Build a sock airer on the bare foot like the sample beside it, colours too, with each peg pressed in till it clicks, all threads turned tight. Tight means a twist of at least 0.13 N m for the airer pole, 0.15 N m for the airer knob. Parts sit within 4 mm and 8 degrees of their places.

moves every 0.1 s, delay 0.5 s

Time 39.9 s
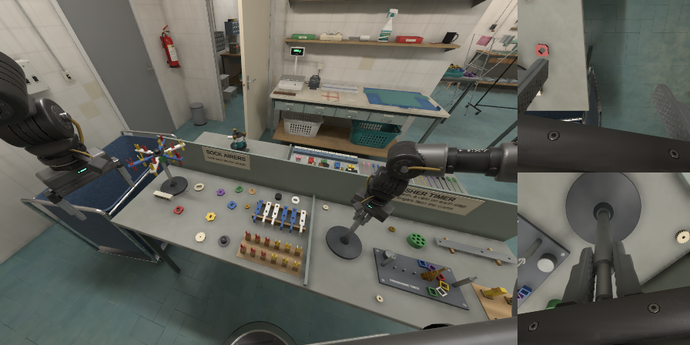C543 R595645338500600501440500580019e635545303 L402590322500600500448500414110e364508275

R500500499500562500500
R500500499500562500500
R500500499500562500500e501504499
R500500498500562500500
R500500498500562500500
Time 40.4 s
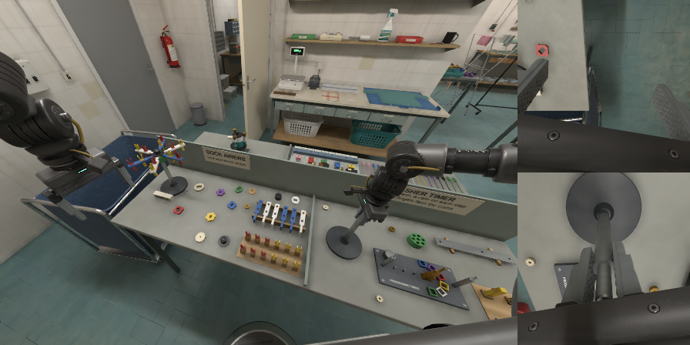C543 R595645338500600500523500597019e635547303 L402591322500600500448500414110e364508275

R500500498500562500500e501502499
R500500498500562500500
R499500498500562500500
R499500498500561500500
R499500498500562500500e501503499 Le500500499
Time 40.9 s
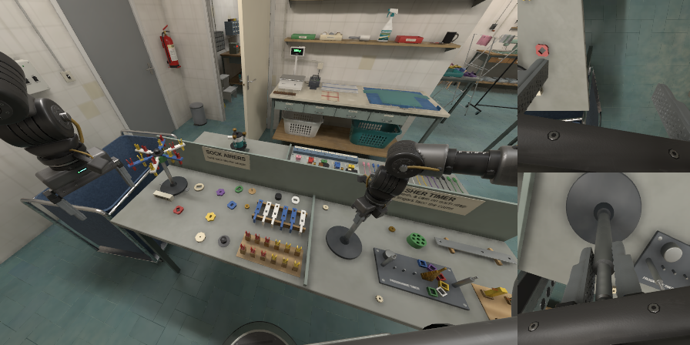C543 R595645338500600500599500511019e636549302 L402590322500600500448500414110e364508275

R499500498500562500500
R499500498500562500500
R499500499500562500500
R499500499500561500500e500502500 Le500501500
R499500499500562500500
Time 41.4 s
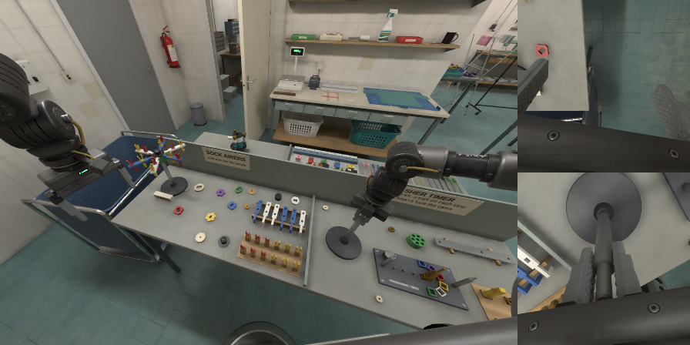C543 R595646338500600500564500423019e636552302 L402591322500600500448500414110e364509275

R499500499500562500500
R499500499500562500500e501503500
R499500499500562500500
R499500500500562500500
R499500500500562500500e500503500
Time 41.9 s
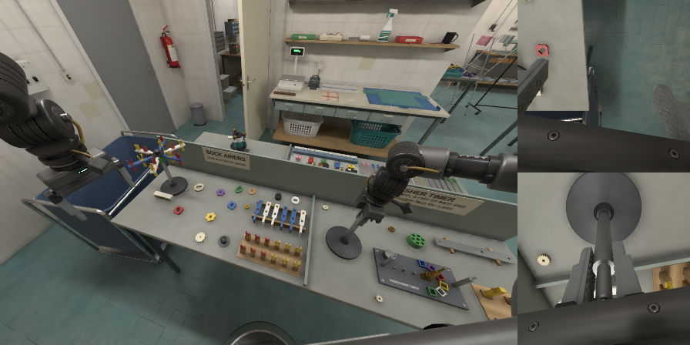C543 R595645338500600500450500413019e637553301 L402591322500600500448500414110e364508275

R499500500500557500500
R500500500500536500500
hold
hold
R500500500500500500512
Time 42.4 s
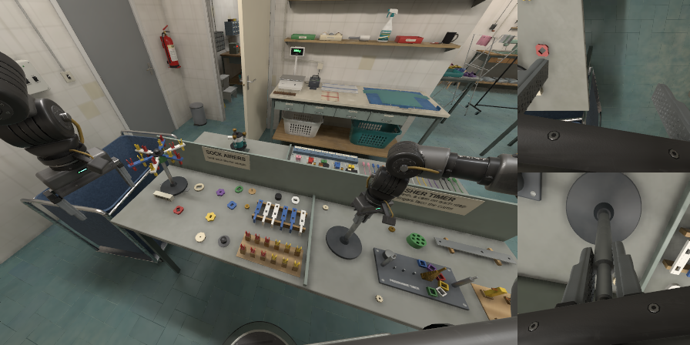C543 R595645338500600500400500495019e637555301 L402590322500600500448500414110e364508275

hold
hold
hold
hold
R499500499500485500500
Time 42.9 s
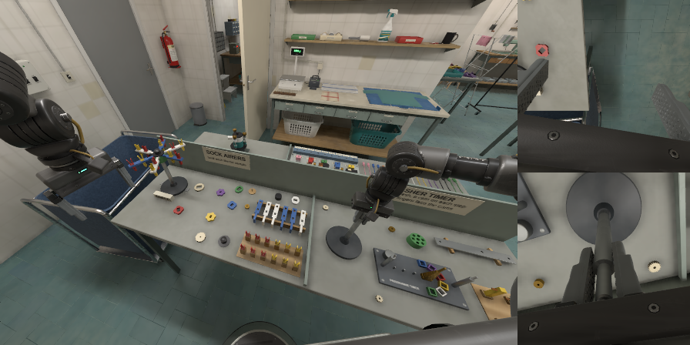C543 R595645338500600500407500537019e638556301 L402591322500600500448500414110e364508275

R499500499500462500500e499496502
R500500500500446500500
R500500500500441500500
R500500500500441500500
R500500500500440500500e499495501
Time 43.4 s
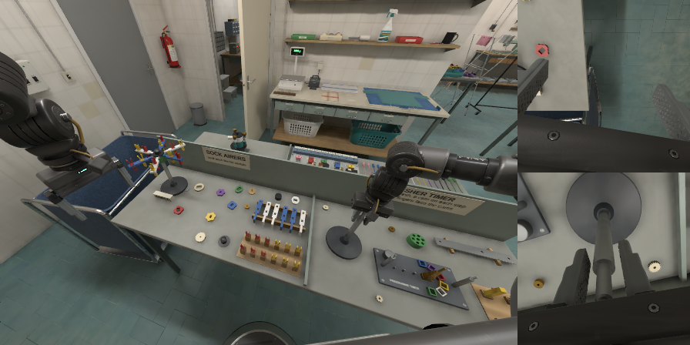C543 R595645338500600500405500530031e637556301 L402591322500600500448500414110e364508275

R500500500500440500500
R500499500500440500500
R500499500500440500500
R500500500500440500500e498495502
R500500499500440500500
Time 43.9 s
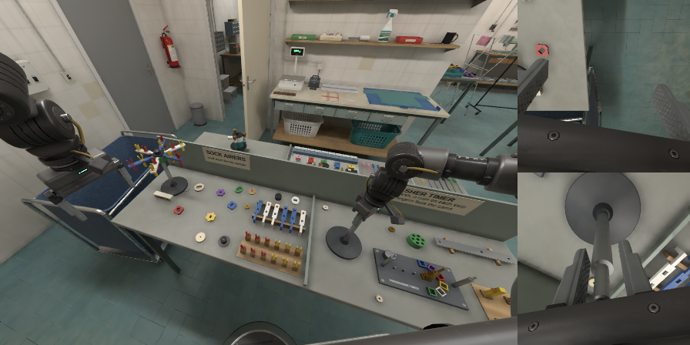C543 R595646338500600500425500434031e637554301 L402591322500600500448500414110e364509275

R500500500500440500500
R501500500500440500500
R500500500500440500469e500495501
R500500499500455500500
R500499500500479500500
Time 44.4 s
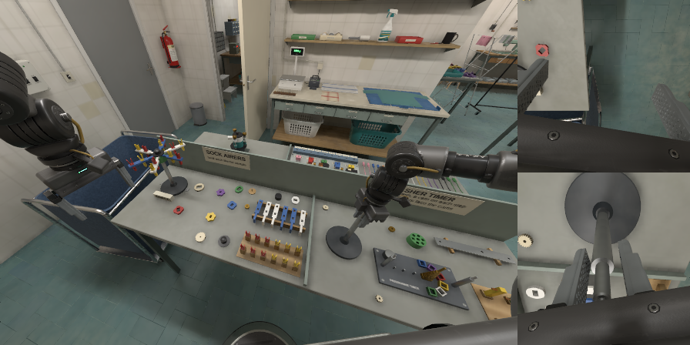C543 R594646338500600500522500402031e636552302 L402591322500600500448500414110e364509276

R500499500
hold
R500499500501513500500
R500499500501532500500
R500499500500546500500
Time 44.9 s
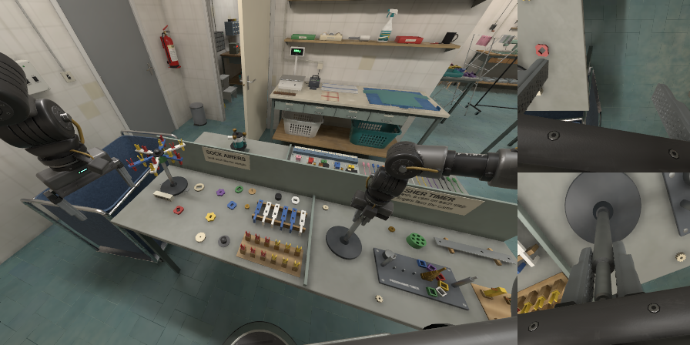C543 R595646337500600499586500449020e636551302 L402591322500600500448500414110e364508275

R500499500500551500500e501501499
R500499500500551500500
R500499500500551500500
R501499499500551500500
R501500499500551500500e501501499 Le500499500
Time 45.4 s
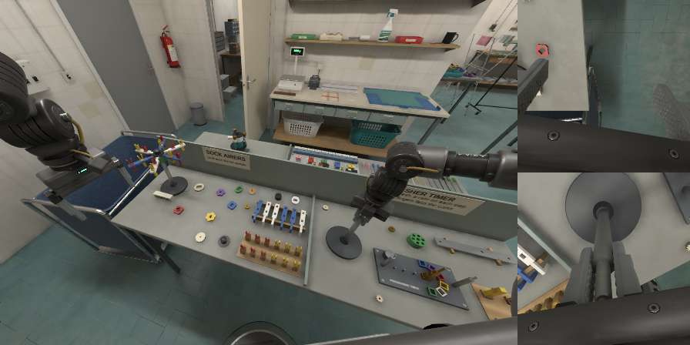C543 R595646337500600500569500428019e636551302 L402591322500600500448500414110e364508275

R501500499500551500500
R501500499500551500500
R501500498500547500500
R500500498500541500500
R500500498500537500500e500500501
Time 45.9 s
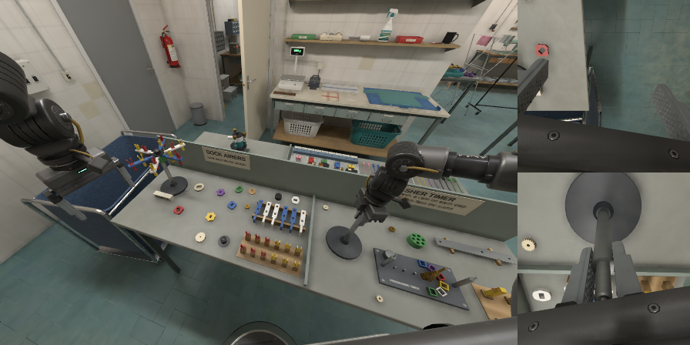C543 R594646338500600500477500403019e637553301 L402591322500600500448500414110e364508275

R500500498500535500500
R500500498500527500500
hold
R500500497500504500500
hold
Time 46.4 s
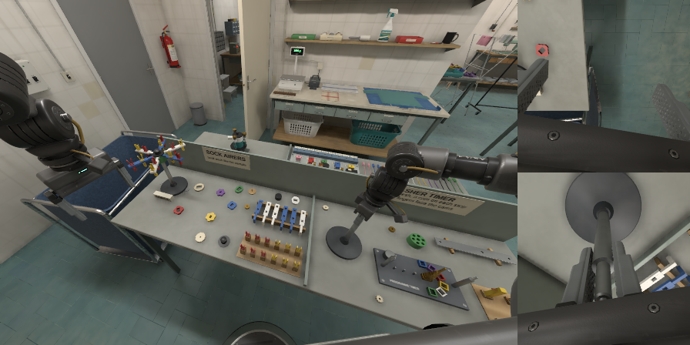C543 R595646338500600500418500443019e637554301 L402591322500600500448500414110e364508275

hold
R500500497499509500500
R500500497499518500500
R500500497499522500500
R499500498500522500500
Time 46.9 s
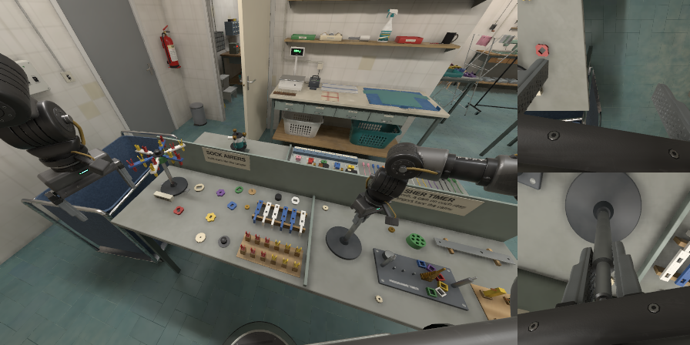C543 R595646338500600501404500471019e637555301 L402591322500600500448500414110e364509275

R499500499500514500500
hold
hold
hold
hold
